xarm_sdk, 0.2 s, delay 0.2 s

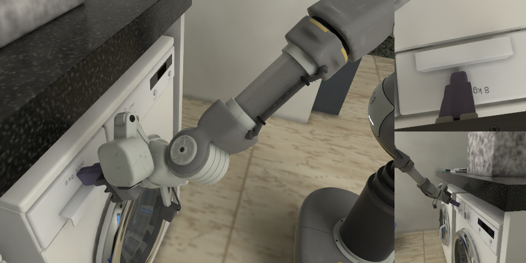R 679 441 794, 87 0 -50, 0 100 0, 0. Camera 407 754 1221, 19 -74 -64, -95 -29 5
arm.set_servo_cartesian([678.9, 440.6, 793.9, -179.7, 60.0, -179.8])
arm.set_gripper_position(0)

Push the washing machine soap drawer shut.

arm.set_servo_cartesian([637.0, 395.6, 790.0, -179.7, 68.9, -179.7])
arm.set_gripper_position(362)
